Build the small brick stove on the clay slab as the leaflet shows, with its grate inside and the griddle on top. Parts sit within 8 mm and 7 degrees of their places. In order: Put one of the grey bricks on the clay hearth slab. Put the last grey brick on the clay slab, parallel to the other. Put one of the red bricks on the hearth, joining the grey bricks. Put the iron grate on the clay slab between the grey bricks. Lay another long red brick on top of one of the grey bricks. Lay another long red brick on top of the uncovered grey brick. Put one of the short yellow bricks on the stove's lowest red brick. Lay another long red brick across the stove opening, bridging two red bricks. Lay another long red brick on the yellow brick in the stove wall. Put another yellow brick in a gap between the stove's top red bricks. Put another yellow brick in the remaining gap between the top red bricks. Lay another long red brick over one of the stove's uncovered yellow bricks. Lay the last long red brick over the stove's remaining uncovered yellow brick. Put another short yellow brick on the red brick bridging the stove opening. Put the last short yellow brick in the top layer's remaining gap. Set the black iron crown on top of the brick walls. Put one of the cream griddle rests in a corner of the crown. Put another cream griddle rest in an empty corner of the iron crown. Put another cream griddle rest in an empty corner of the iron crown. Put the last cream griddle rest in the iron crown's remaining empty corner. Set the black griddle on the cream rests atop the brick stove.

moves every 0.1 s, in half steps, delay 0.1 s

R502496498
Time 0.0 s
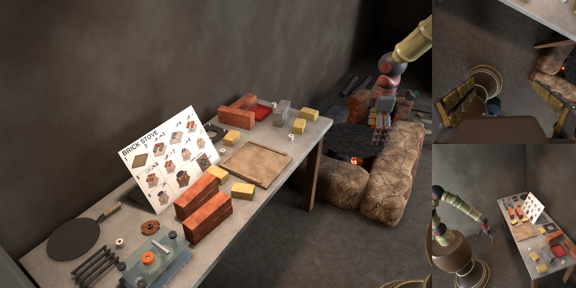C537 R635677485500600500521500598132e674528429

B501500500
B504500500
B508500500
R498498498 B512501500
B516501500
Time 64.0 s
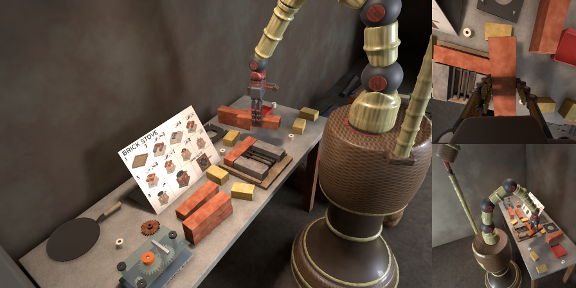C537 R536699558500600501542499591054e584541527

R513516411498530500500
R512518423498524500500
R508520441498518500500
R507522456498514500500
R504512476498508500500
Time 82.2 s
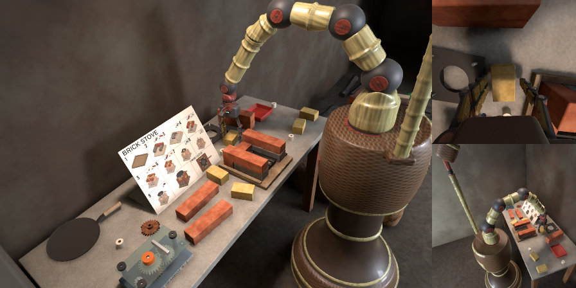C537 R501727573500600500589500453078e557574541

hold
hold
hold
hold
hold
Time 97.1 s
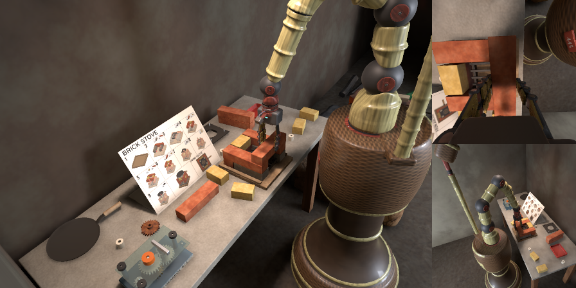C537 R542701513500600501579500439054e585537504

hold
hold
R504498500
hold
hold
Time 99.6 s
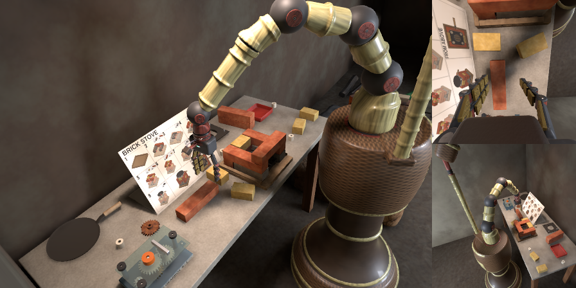C537 R472704471501600501578500437078e547565481

R456542475
R471542485
R485532492
hold
hold
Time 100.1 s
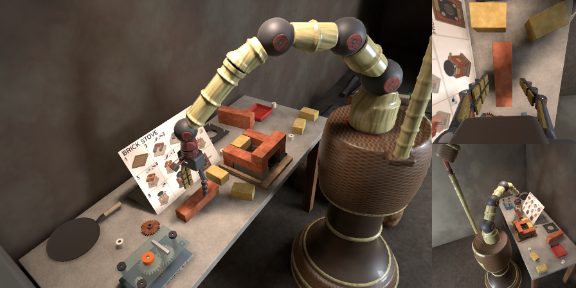C537 R463715465501600501578500437078e541576478

hold
hold
hold
R500520502
R500542502
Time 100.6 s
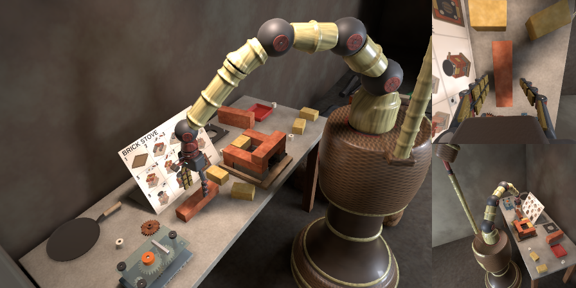C537 R463715466500600501578500437078e541576479

R502552502
R500542502
R504534502
R504526502
R502510500
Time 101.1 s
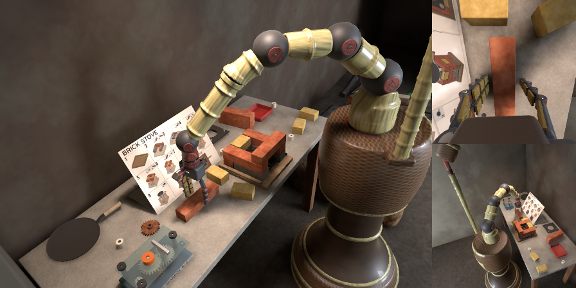C537 R463728466500600501578500437078e538585478

hold
hold
hold
hold
R502498502
R502498502498500500462
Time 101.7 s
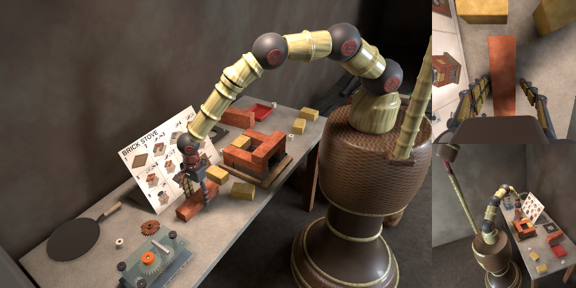C537 R463729466500600501578500437078e538585478

hold
hold
hold
hold
hold
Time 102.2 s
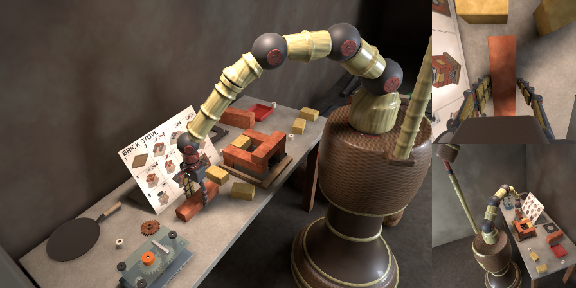C537 R463729466500600500578500437059e537585478

hold
hold
hold
hold
hold
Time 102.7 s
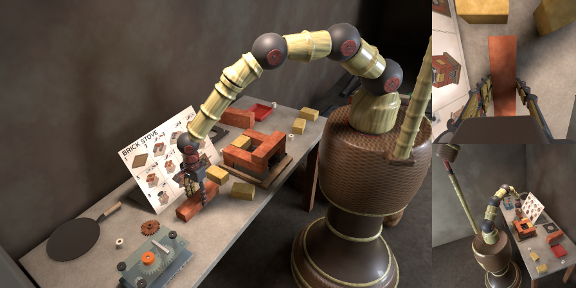C537 R463729466500600500578500437054e537585478

hold
R504484502
R504464502
R505434509
R508406517
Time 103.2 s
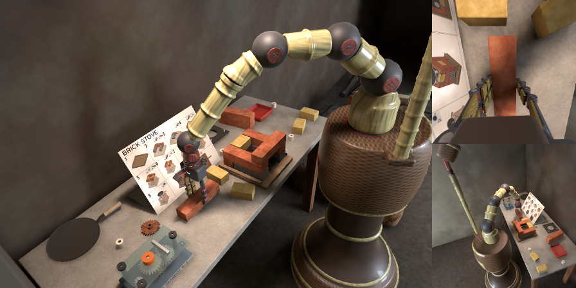C537 R463724466500600500578500437054e539581479

R521392532
R533398548
R542410559
R549426569
R550436576
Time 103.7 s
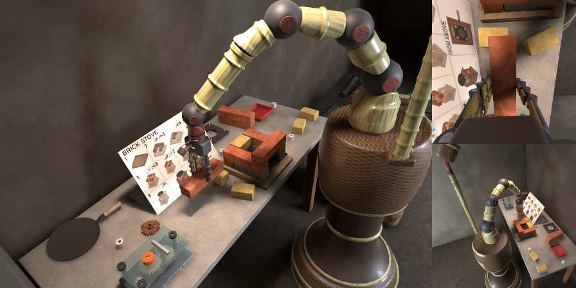C537 R472702479500600499578500437054e550561487

R556446580
R560454583
R559460587502498500500
R559466589
R561472589
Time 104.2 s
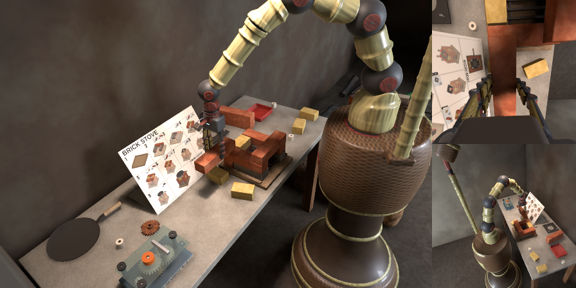C537 R485693498499600500578500438054e560550495

R561478589500500498500
R561482589
R561488587
R558492582
R553498574
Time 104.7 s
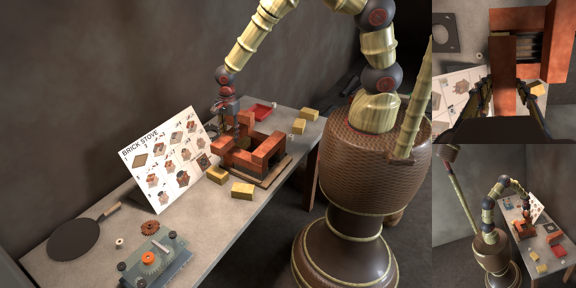C537 R501691521500600499579500438054e570543506

R547502567
R539510554
R530516541
R519516526502498500500
hold
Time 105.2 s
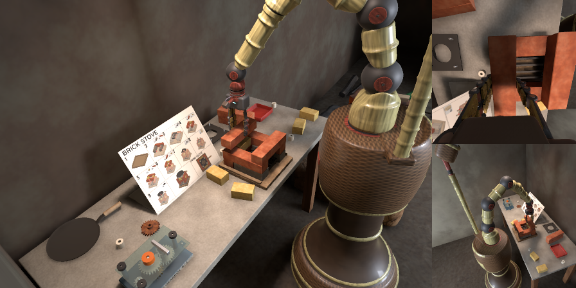C537 R511696536500600500579500438054e573544515

R502494500500500500500
hold
hold
R502504502
R502518502
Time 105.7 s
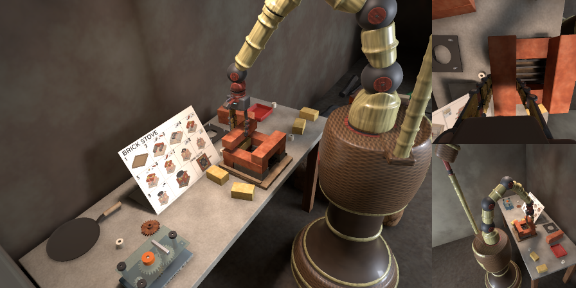C537 R511697536500600500579500438054e573544516

R502522502
R500514500
hold
R504494498
hold
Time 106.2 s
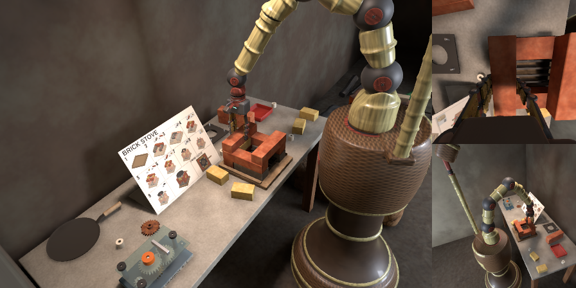C537 R511701536500600500579500438054e570547517

hold
R502500500500500500524
hold
hold
hold
hold
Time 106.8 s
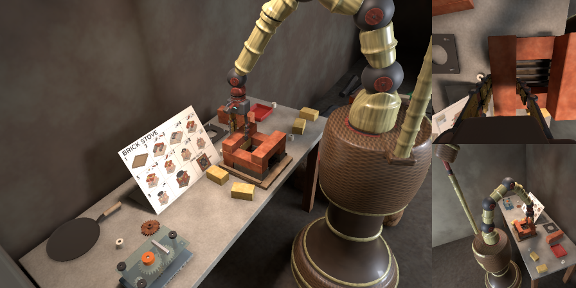C537 R511701536500600500579500438058e570547517

hold
hold
hold
R502492500
R504470500
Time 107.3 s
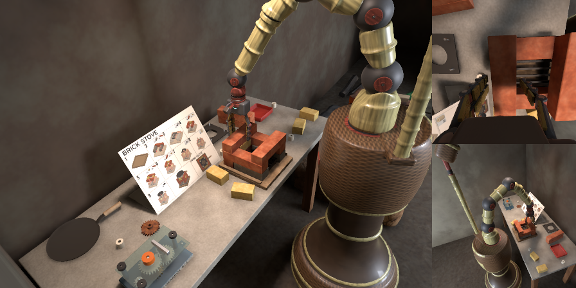C537 R511702536500600500579500438078e570547517

R508444505500498500500
R530434523500488500500
R556442544500476500500
R576462560500468500500
R583480569500464500500
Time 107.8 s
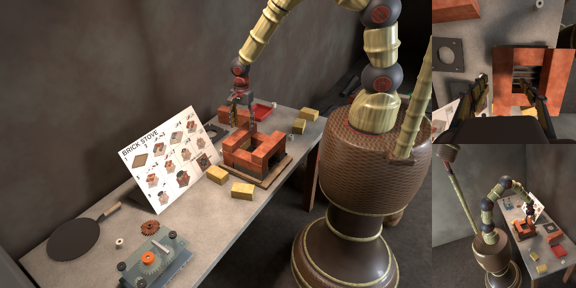C537 R517690541500600500584500446078e579540517

R587496569500464498500
R585502569500464498500
R587506569500462498500
R587508569502462498500
R588510567502464498500
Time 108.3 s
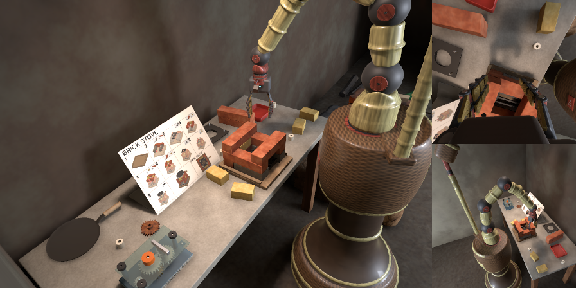C537 R541689561499600499598501479078e593535526

R586512567502464498500
R586516567500462498500
R586518567500462498500
R586520567502464498500
R586520567502464498500
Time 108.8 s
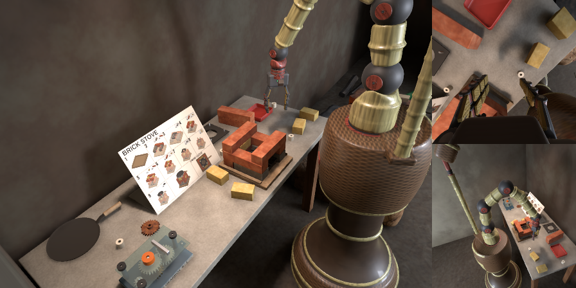C537 R561693577499600499600501509078e600536534

R586522567502464498500
R584522567502464498500
R584524565502464498500
R584526565502464498500
R584528565502464498500
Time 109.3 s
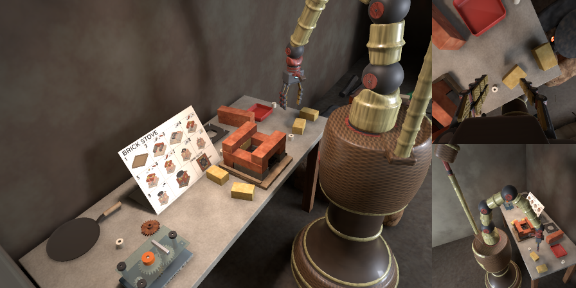C537 R582699595500600499591501541078e608541547

R582530565502464498500
R578530562502466498500
R574530560502468500500
R567530551502472500500
R558530542502476498500
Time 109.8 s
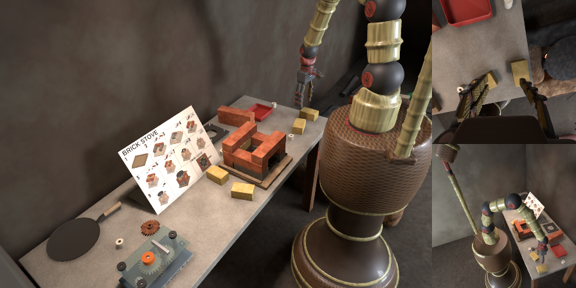C537 R605708613499600499572501569078e620550562

R543532533502482498500
R532530525502486498500
R517518512
R506504503
hold
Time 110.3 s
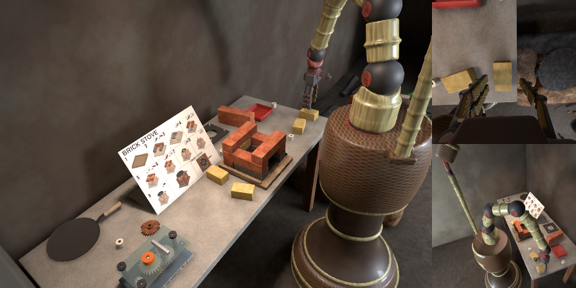C537 R613715620500600499563501578078e623555568

hold
hold
hold
hold
R502496496
hold
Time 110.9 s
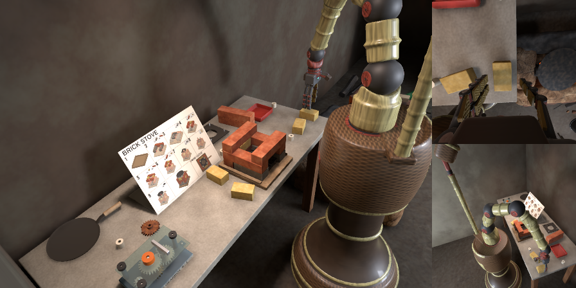C537 R613715620500600500563500578078e623555568

hold
hold
R496514498
R494532495
R496548496
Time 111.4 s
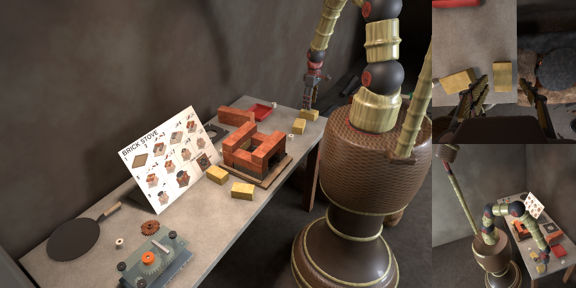C537 R612717620500600500563500578078e622556569

R498550498
R500544498
R502534498
R502516498
hold
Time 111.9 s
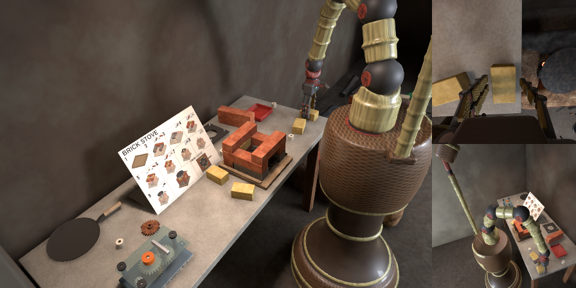C537 R612729620500600500563500578078e621565575

hold
hold
hold
R502498498
R502498498500500500462
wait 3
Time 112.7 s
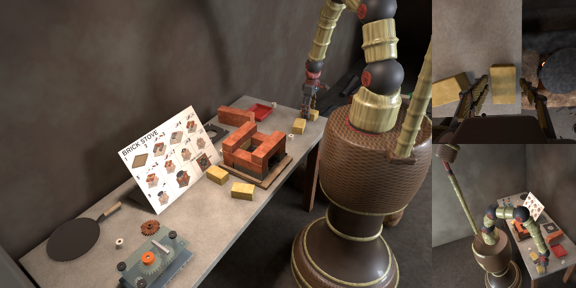C537 R612729620500600500563500578078e621566575

hold
hold
hold
hold
hold
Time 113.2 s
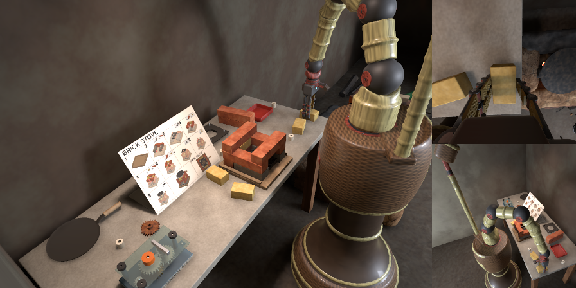C537 R612729620500600500563500578054e621565575

hold
hold
hold
R500484498
R498462496
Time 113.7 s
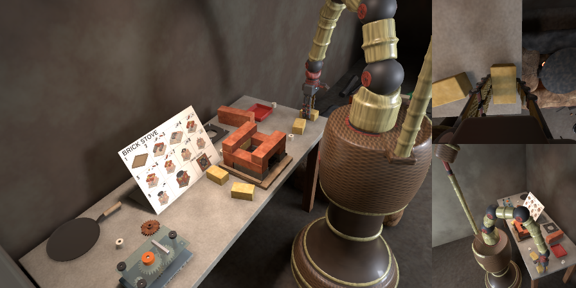C537 R612729620500600499563500578054e621565575

R489434487
R475412469
R459408451
R446416440
R439426433
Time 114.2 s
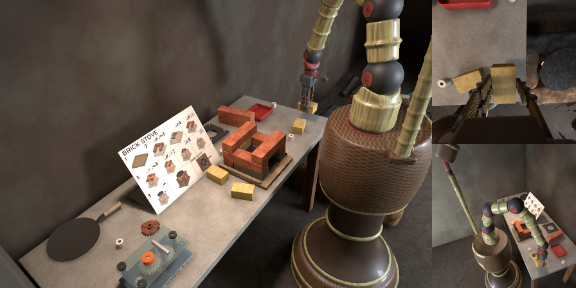C537 R606711612500600500563499578054e619552564

R433434427
R431440425
R430446422500498502500
R430450420
R428454418
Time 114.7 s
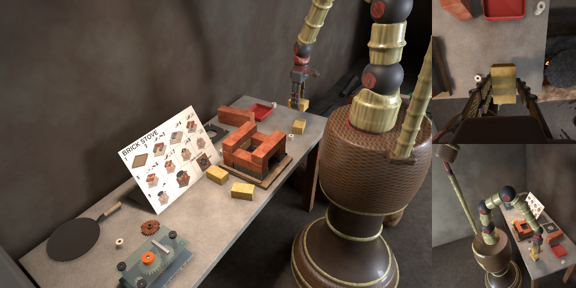C537 R586695591500600501562499578054e611537542

R426458416
R426462416
R424464418
R424466416498498502500
R422470416
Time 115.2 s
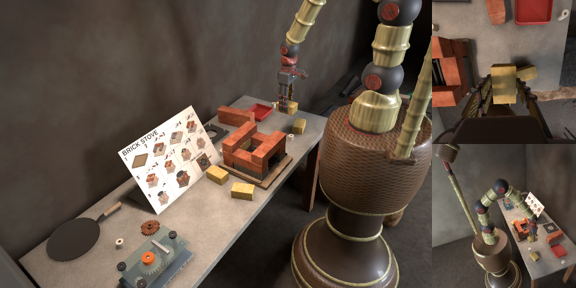C537 R566687570501600501562499578054e606531526

R423474414
R424478416
R426484418
R431490425
R439498431
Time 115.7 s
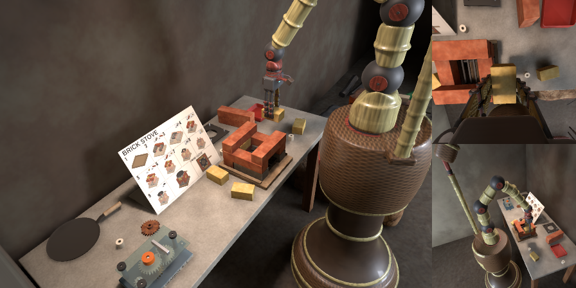C537 R549683550500600501562499579054e602529517

R451508445498498502500
R464522462
R478522478
hold
R500498498
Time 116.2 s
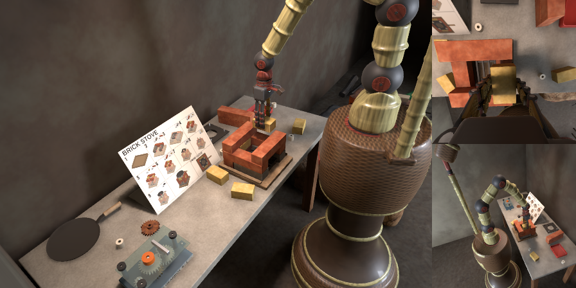C537 R539687539500600500561500579054e593532514

hold
R502496500
hold
hold
R500494502
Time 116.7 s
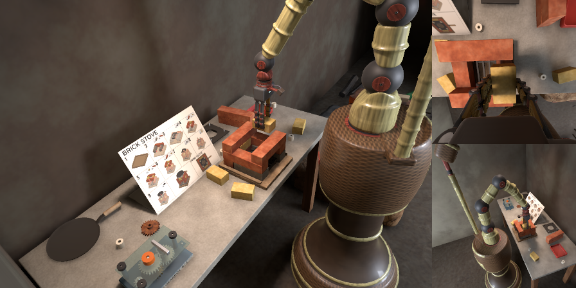C537 R539688539500600500561500579054e593532514

hold
hold
R502496500
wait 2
R502500500500500502500
R502508502502500504500
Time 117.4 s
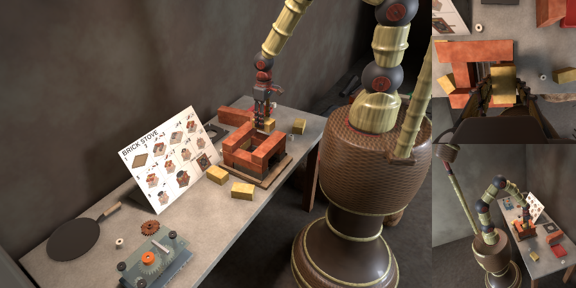C537 R538688539499600500561500579054e593532514

R502526502e472516513
R502542500
R500546500
R502540500
R502526498
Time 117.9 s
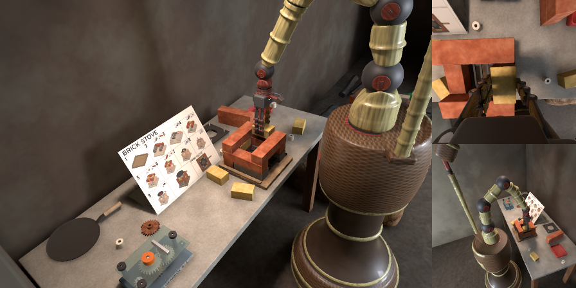C537 R538698540499600501561500579054e587537517

R504516498
R502506498
R502500500
hold
hold
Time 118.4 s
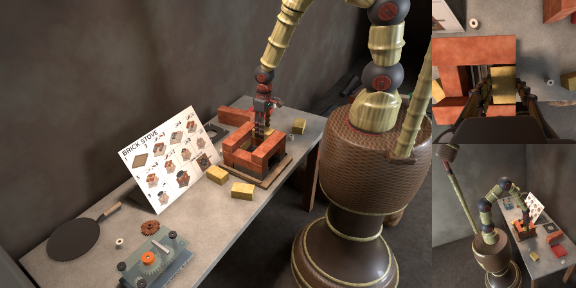C537 R538701540499600500561500579054e584540519

R502500500502500502514
hold
hold
hold
hold
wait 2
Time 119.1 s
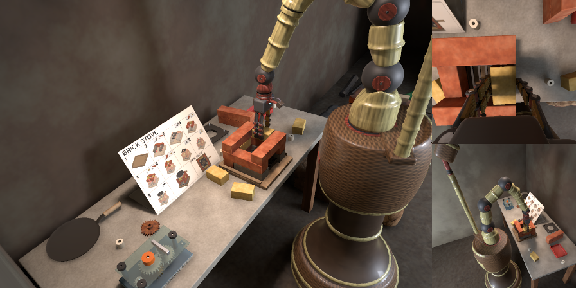C537 R538702540498600501561500579068e584540519

R502498498500500500500
R502482500
R500454500
R489428493
R468418477500502500500
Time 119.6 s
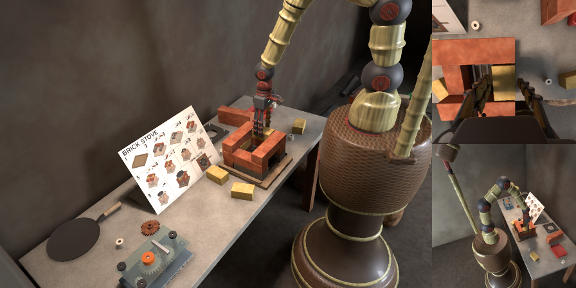C537 R538696540498600501561500579068e586537517

R444426460
R423444448498502498500
R412464441498502498500
R408480438
R408490438498502500500
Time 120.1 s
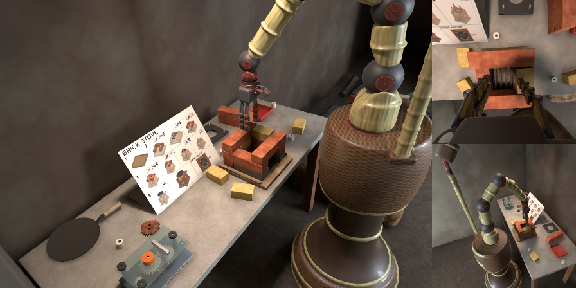C537 R520682527499600501563500578068e587532509

R410498438498504500500
R408506438
R410514438498502502500
R412526441498502502500
R415538445
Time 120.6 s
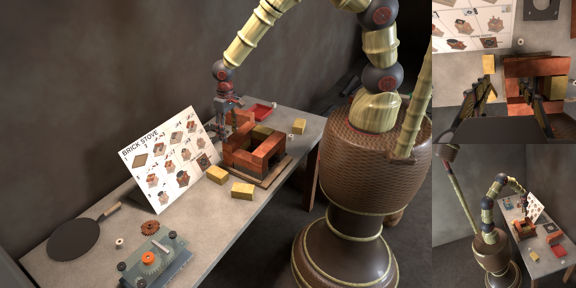C537 R493684509500600501565499576068e568542501

R432558455500502502500
R459578474
R485586488
R498584500498500502500
R504572502
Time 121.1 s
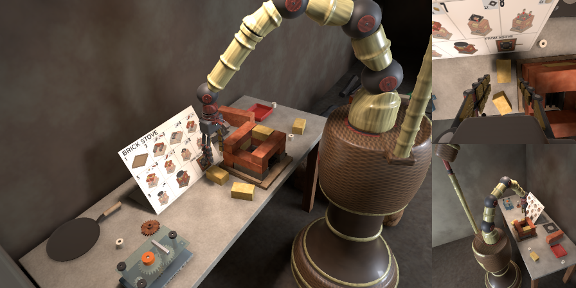C537 R483704502501600501566499575068e554557498

R504562502
R502542502
hold
R504500502
hold
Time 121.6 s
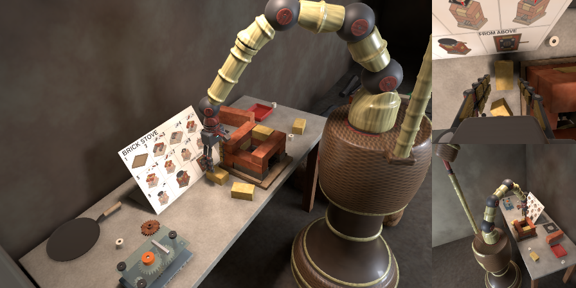C537 R483713502500600500566500575068e550563499

hold
hold
hold
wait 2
R504516504
R501536506
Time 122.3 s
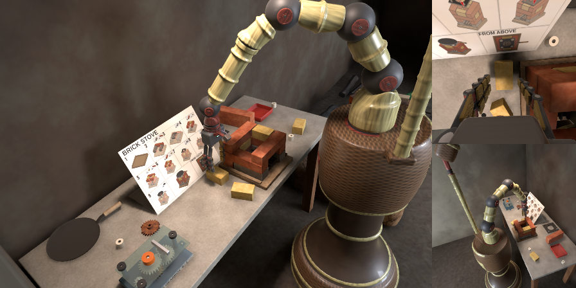C537 R483713503500600500566500575068e550564499

R502552504500502500500
R500552502
R504546500
R502534502
R502516502
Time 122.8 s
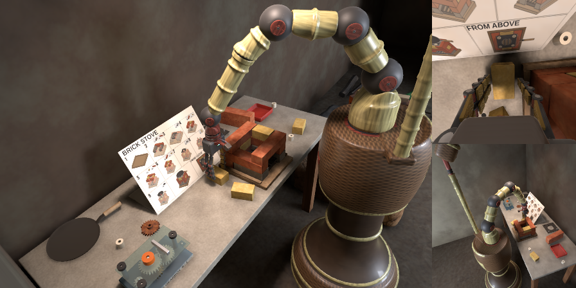C537 R483726503501600500566499575068e545572500

hold
hold
hold
R502496500500500502472
hold
